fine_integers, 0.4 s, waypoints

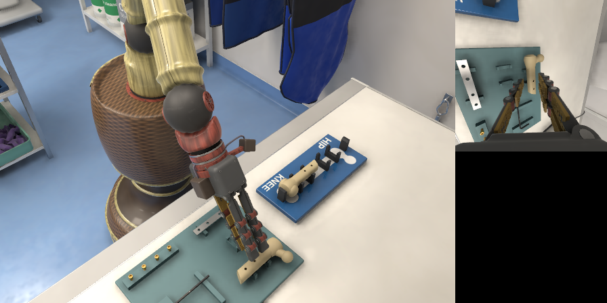R 596 -452 70, 52 -17 -83, 79 -26 55, 35. Base. Camera 757 -825 730, -34 61 -72, 88 48 0
59563,-45168,7023,21300,15430,4614,3538,0,0,0

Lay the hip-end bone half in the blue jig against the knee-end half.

61052,-45612,4587,21279,15414,4620,3539,-21,3,0
